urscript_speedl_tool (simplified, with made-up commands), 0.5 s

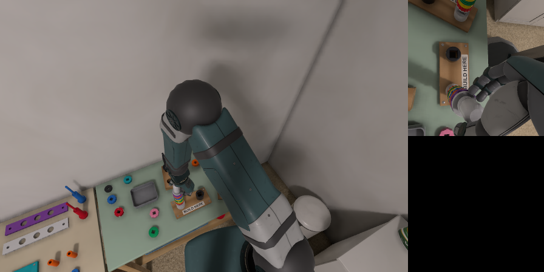R -117 821 371, -57 80 18, 76 60 -24, 45, tips 15 17 124, 24 77 125, 6 77 125. Base. Camera 1055, 0 78 63, 100 0 0

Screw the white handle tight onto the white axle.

speedl(in_tool([0.004, -0.003, 0.003, 0.00, -1.33, -1.76]), a=5)
rq_move(132)
set_thumb([0.001, -0.002, 0.000])
set_index([0.000, 0.000, 0.000])
set_middle([0.000, 0.000, 0.000])
set_base([0.000, 0.000, 0.000])
